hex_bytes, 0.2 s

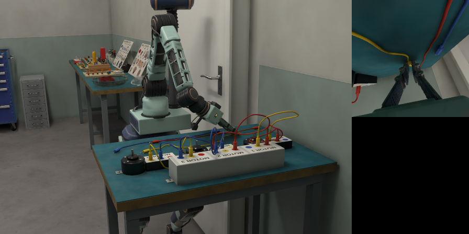R 233 489 1554, 70 62 36, -46 0 89, 11. Base. Camera 1333, -1 26 97, 100 2 0

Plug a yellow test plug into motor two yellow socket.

7A27E77927E885E796FFF800800800
